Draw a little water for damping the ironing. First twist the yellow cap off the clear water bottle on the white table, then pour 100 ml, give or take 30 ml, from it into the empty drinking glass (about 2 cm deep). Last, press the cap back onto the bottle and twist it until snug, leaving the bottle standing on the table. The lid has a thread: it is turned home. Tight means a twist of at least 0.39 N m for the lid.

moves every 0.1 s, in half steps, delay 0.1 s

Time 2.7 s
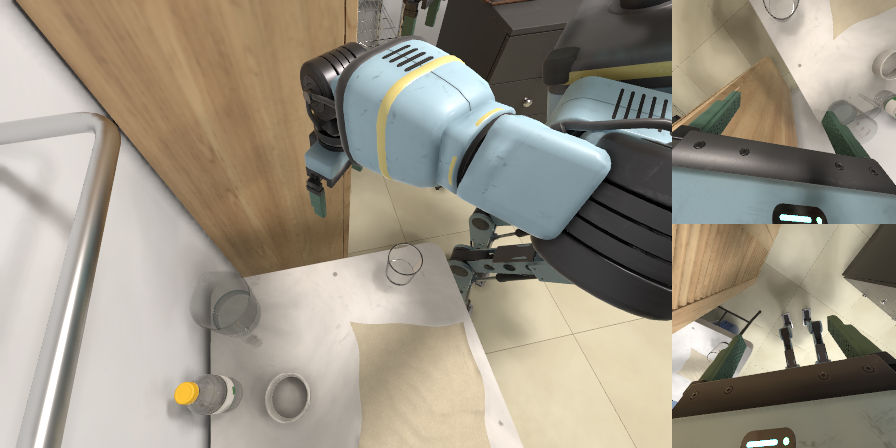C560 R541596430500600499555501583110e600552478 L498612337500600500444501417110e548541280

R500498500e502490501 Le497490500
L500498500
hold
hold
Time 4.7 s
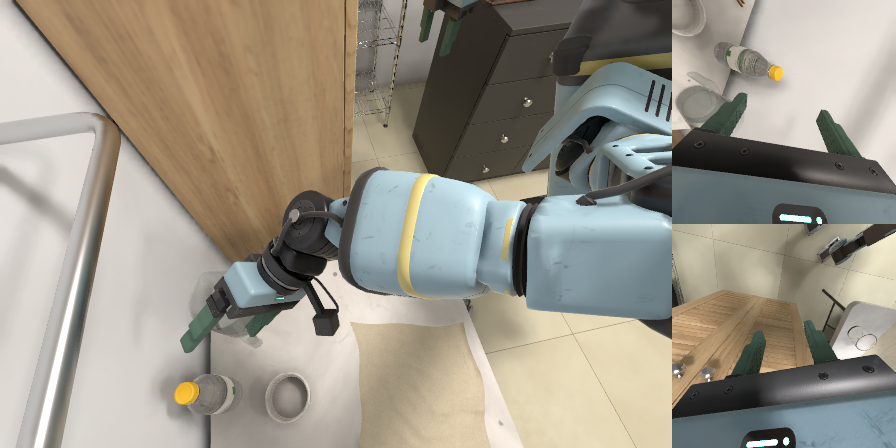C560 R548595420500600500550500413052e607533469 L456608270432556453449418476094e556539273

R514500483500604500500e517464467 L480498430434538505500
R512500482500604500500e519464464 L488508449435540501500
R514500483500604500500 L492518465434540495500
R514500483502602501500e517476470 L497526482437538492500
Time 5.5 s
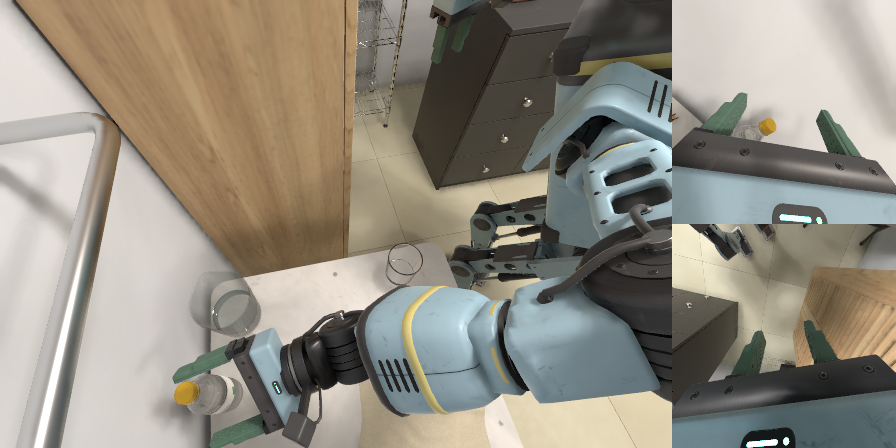C560 R554596413500600500421500439052e613522458 L451614251408519467462441572094e555548268

R511500486500582500500e489516517 L524572522443540482500
R508500491500562500500e488518518 L522568523451536484500
R504502495500540500500e490516515 L521560522461530484500
R503500497500520500500 L517544514473522488500
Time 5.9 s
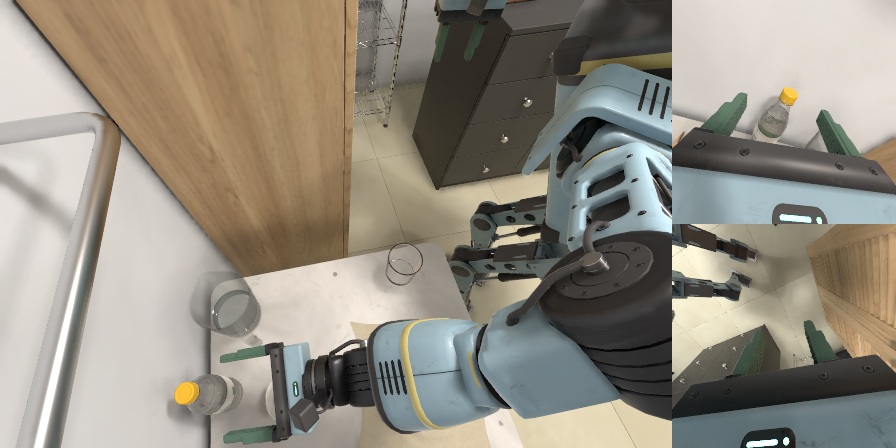C560 R556596410500600500400500502052e612524460 L456631256403521490486485598094e551554267

L511528509484514495500
L506514505491506498500
R499500502500500500500
hold
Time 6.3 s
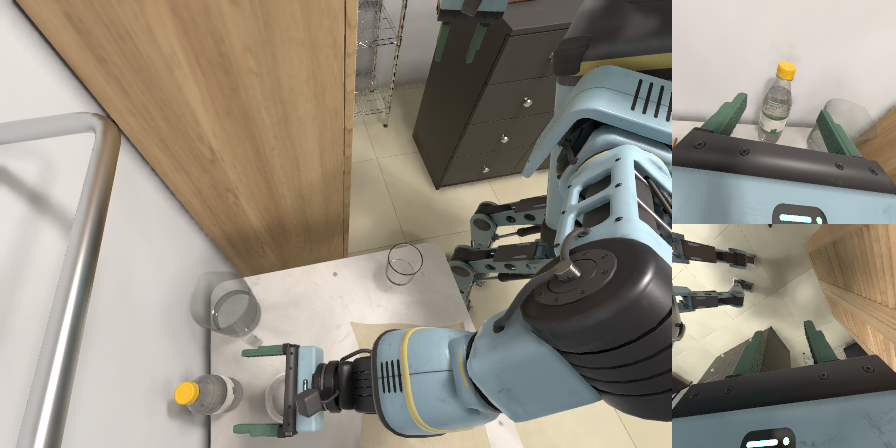C560 R557596409500600500401500511052e611525461 L459637258403526497497500600094e549556267

hold
L483514499
L464530497
R498500499 L445552494
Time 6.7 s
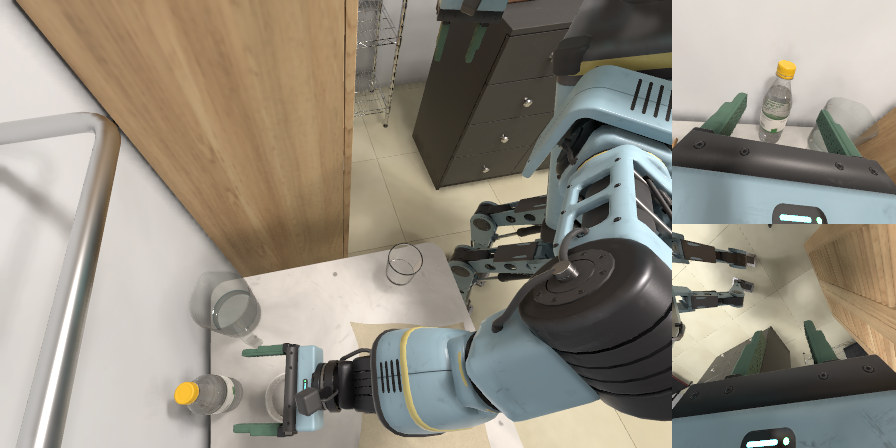C560 R557596410500600500401500511052e612525461 L457638258403526497497500600094e549558267

L433564494
L429568496
L431564496500500500496
L441556496
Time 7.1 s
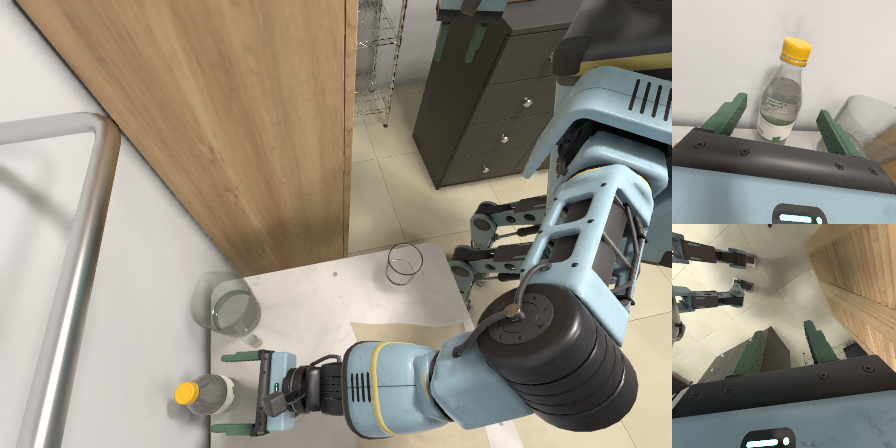C560 R556596409500600500401500511052e611525461 L444651257403526497497500600094e546577264

L453546495500500500496
L467532496
L480520499500498500496
hold
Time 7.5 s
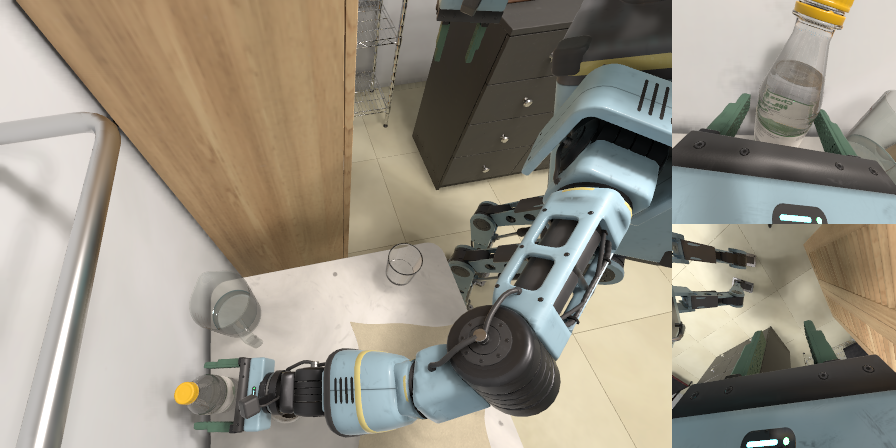C560 R556596409500600500401500511052e611525461 L433661256403526498498500600086e545597265

L497500500500500500496
hold
L500500500500500500496
hold
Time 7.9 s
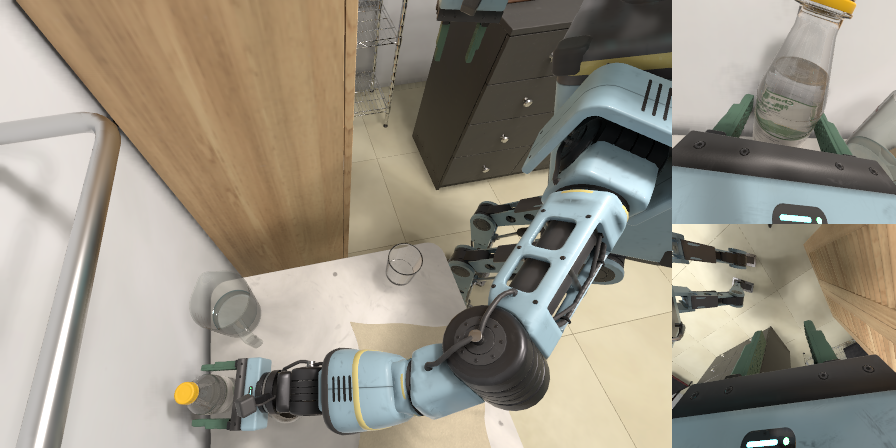C560 R556596409500600500401500511052e611525461 L432662256403526497497500600078e545599266

L500500500500500500496
hold
L500500500500500500496
hold
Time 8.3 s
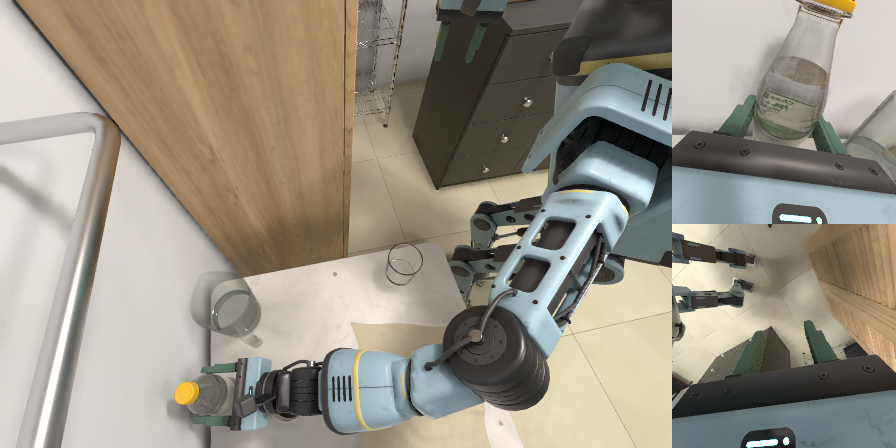C560 R556596409500600500401500511052e611525461 L432662256403526497497500600070e545599266

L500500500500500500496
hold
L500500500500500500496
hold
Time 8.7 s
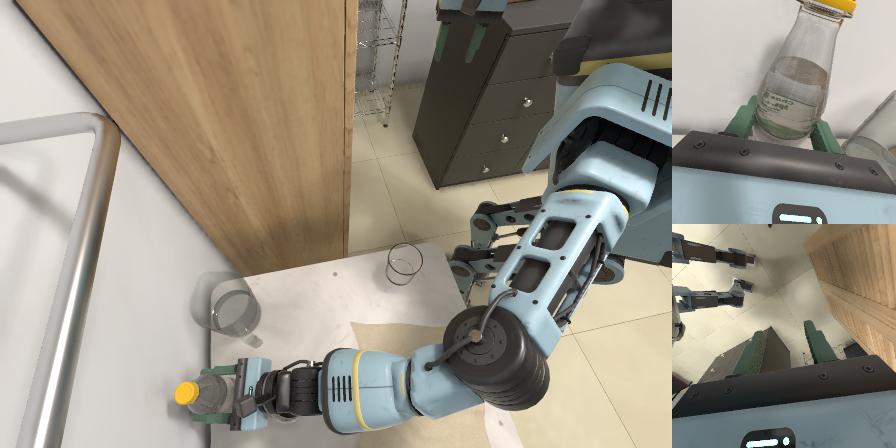C560 R556596409500600500401500511052e611525461 L432662256403526497497500600063e545599266

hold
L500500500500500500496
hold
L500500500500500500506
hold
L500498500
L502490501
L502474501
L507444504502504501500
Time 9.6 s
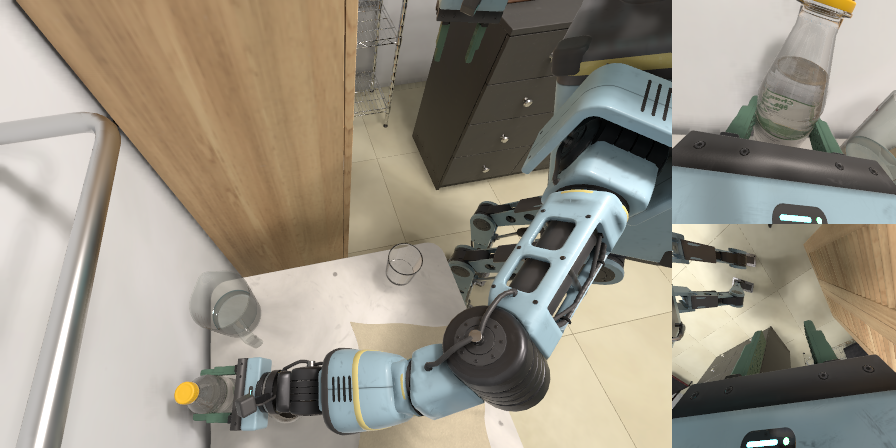C560 R556596409500600500401500511052e611525461 L432662257404526497497500600061e545599266

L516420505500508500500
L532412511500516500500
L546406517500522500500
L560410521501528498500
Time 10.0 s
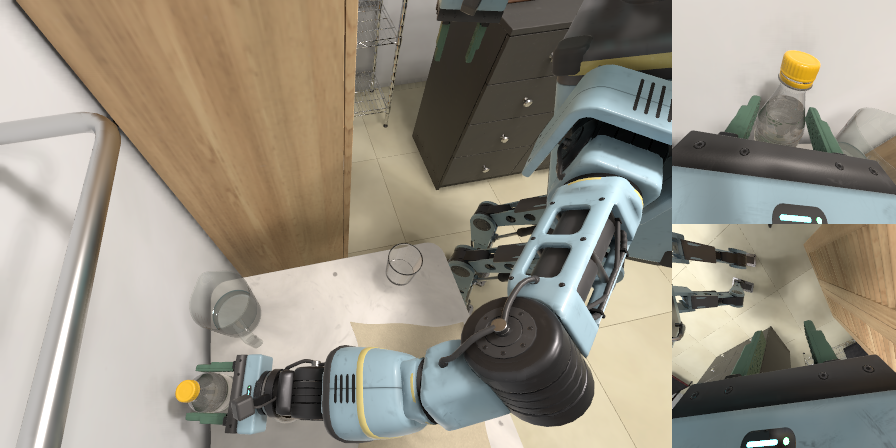C560 R556596409500600500401500511052e611525461 L436647257403525503503500600062e545581264

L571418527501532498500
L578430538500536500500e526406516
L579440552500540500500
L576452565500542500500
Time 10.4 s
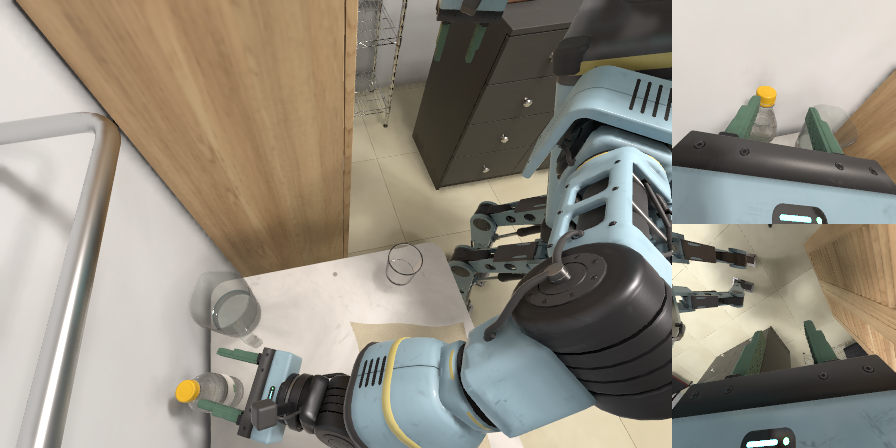C560 R556596409500600500401500511052e611525461 L450629263406526524524500597062e549556268

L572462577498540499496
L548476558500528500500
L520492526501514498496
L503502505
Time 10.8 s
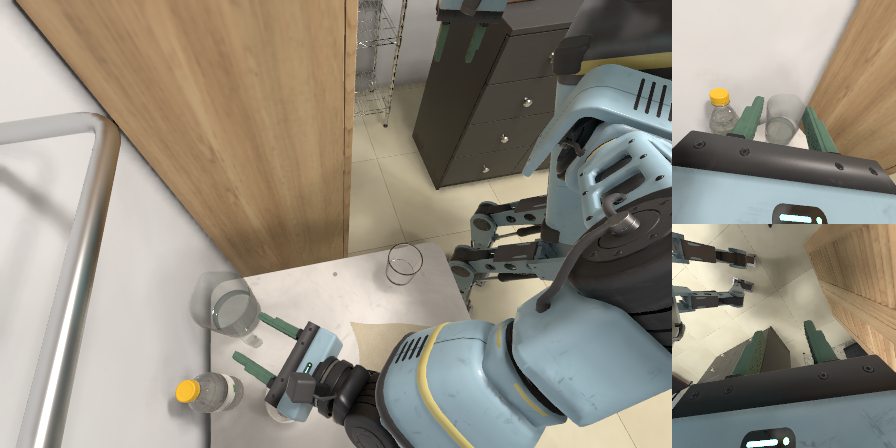C560 R556596409500600500401500511052e611525461 L464620275415526545547501588053e553544271

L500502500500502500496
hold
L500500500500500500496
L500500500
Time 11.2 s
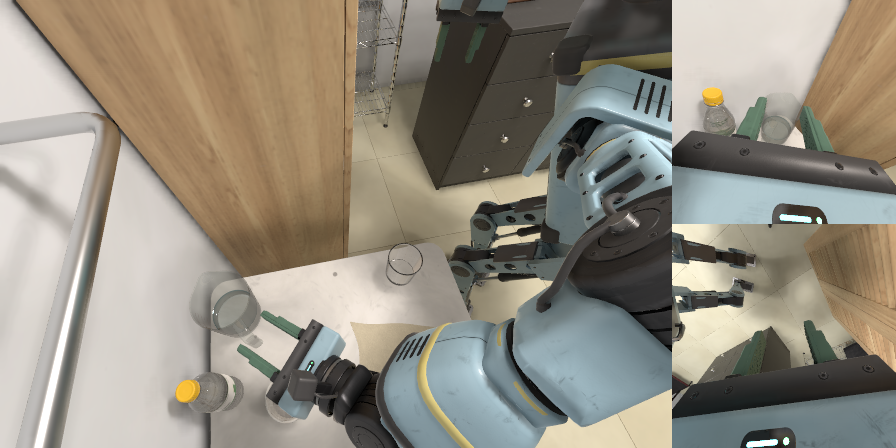C560 R556596409500600500401500511052e611525461 L465620277416526548550500587046e553544271

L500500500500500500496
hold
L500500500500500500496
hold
